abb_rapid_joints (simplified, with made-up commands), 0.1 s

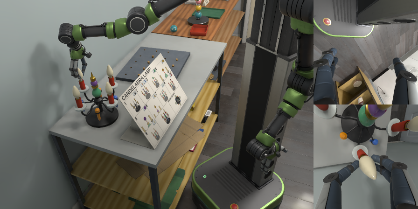R joints 32 57 33 -23 -99 -69, 650 -582 1016, 21 16 -96, 78 56 26, 26, tips 0 -22 145, 12 21 146, -12 21 146. L joints 1 -26 71 -1 -109 -1, 20 221 665, -39 0 -92, -92 0 39, 126, tips 0 75 145, 12 -74 147, -12 -74 147. Torso joints 721. Base. Camera 943 753 1810, -38 -69 -62, -84 53 -7
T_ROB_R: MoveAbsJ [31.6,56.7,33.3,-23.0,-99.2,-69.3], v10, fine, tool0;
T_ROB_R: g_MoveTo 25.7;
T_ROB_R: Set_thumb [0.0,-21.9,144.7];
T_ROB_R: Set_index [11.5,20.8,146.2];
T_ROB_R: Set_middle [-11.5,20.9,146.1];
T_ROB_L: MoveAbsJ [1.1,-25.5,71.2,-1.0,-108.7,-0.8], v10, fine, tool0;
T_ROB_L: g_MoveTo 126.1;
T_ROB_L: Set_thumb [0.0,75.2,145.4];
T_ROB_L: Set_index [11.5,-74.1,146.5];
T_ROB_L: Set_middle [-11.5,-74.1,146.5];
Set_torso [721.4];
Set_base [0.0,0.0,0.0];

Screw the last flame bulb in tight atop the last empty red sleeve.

T_ROB_R: MoveAbsJ [31.8,58.5,29.7,-13.3,-109.4,-33.1], v400, fine, tool0;
T_ROB_R: g_MoveTo 11.0;
T_ROB_R: Set_thumb [0.0,-7.4,139.7];
T_ROB_R: Set_index [11.5,10.8,142.8];
T_ROB_R: Set_middle [-11.5,10.4,143.2];
Set_base [0.2,0.1,0.0];
